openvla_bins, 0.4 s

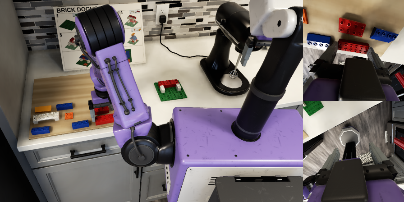R 360 -131 847, -7 72 69, 100 2 7, 94. L -180 57 1014, -7 72 69, 95 -16 26, 94. Base. Camera 795, 7 -72 -69

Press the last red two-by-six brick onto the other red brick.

128 128 128 128 128 128 255 128 127 127 128 128 128 213 128 128 128
